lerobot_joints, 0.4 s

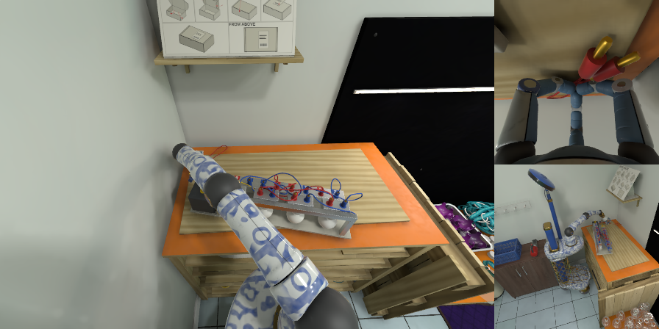R joints -36 76 -4 37 -29 46 3, 733 339 877, 55 -11 -83, 57 77 28, 3, tips 0 -11 130, 8 4 129, -8 4 129. Torso joints 571. Base. Head -3 46. Camera 21 147 1597, 70 -4 -72, -5 -100 0
{"j1.pos": -35.7, "j2.pos": 75.8, "j3.pos": -4.2, "j4.pos": 37.4, "j5.pos": -28.7, "j6.pos": 45.7, "j7.pos": 3.2, "grip.pos": 2, "thumb_x.pos": 0.0, "thumb_y.pos": -10.6, "thumb_z.pos": 130.2, "index_x.pos": 7.7, "index_y.pos": 4.3, "index_z.pos": 129.2, "middle_x.pos": -7.6, "middle_y.pos": 4.0, "middle_z.pos": 129.3, "t1.pos": 571.1, "forward.pos": 0.0, "left.pos": 0.0, "turn_left.pos": 0.0, "pan.pos": -3.0, "tilt.pos": 45.8}

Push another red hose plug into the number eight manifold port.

{"j1.pos": -35.7, "j2.pos": 73.9, "j3.pos": -4.0, "j4.pos": 38.2, "j5.pos": -28.5, "j6.pos": 46.6, "j7.pos": 2.5, "grip.pos": 0, "thumb_x.pos": 0.0, "thumb_y.pos": -7.6, "thumb_z.pos": 129.3, "index_x.pos": 5.5, "index_y.pos": 2.7, "index_z.pos": 129.3, "middle_x.pos": -5.2, "middle_y.pos": 3.3, "middle_z.pos": 129.3, "t1.pos": 571.1, "forward.pos": 0.0, "left.pos": 0.1, "turn_left.pos": 0.0, "pan.pos": -3.0, "tilt.pos": 45.9}
